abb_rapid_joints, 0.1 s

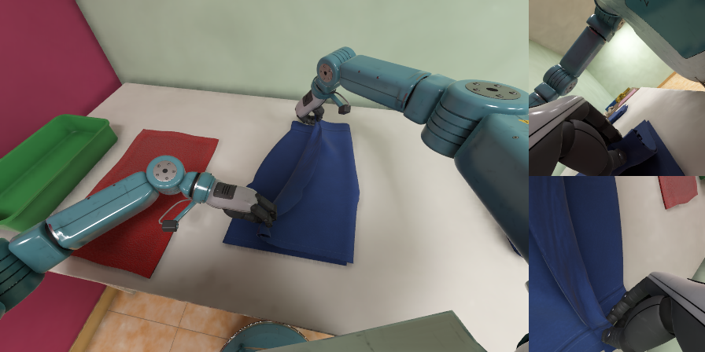R joints 92 26 -90 51 79 -58 -57, 708 -278 856, 30 -54 -79, 32 83 -45, 2, tips 15 38 124, 21 55 125, 4 55 125. L joints 59 29 -69 97 120 -53 -72, 372 -48 859, -20 -53 -82, 29 77 -57, 0, tips 11 -44 121, 18 -56 125, 5 -57 125. Torso joints 242. Base. Head -10 52. Camera 169 -13 1289, 61 -11 -79, -17 -99 0
T_ROB_R: MoveAbsJ [92.4,26.5,-89.5,50.5,78.7,-57.6,-57.2], vmax, fine, tool0;
T_ROB_R: g_MoveTo 1.9;
T_ROB_R: Set_thumb [14.6,37.9,124.2];
T_ROB_R: Set_index [20.6,55.0,125.2];
T_ROB_R: Set_middle [4.3,54.7,124.7];
T_ROB_L: MoveAbsJ [59.4,28.9,-69.4,97.4,119.6,-53.1,-72.1], vmax, fine, tool0;
T_ROB_L: g_MoveTo 0.0;
T_ROB_L: Set_thumb [10.7,-43.9,121.4];
T_ROB_L: Set_index [18.3,-56.5,124.8];
T_ROB_L: Set_middle [4.5,-57.4,125.3];
Set_torso [241.7];
Set_base [0.0,0.0,0.0];
Set_head [-9.9,51.9];

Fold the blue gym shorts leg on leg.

T_ROB_R: MoveAbsJ [91.4,22.0,-90.3,45.3,77.5,-57.7,-57.8], vmax, fine, tool0;
T_ROB_R: g_MoveTo 0.0;
T_ROB_R: Set_thumb [16.6,53.0,118.9];
T_ROB_R: Set_index [19.9,44.9,121.1];
T_ROB_R: Set_middle [4.3,51.0,122.7];
T_ROB_L: MoveAbsJ [56.9,30.0,-67.8,94.8,121.4,-55.6,-77.3], vmax, fine, tool0;
T_ROB_L: Set_thumb [19.2,-67.8,109.4];
T_ROB_L: Set_index [20.0,-36.1,115.6];
T_ROB_L: Set_middle [4.8,-46.9,120.2];
Set_base [0.1,0.0,0.0];
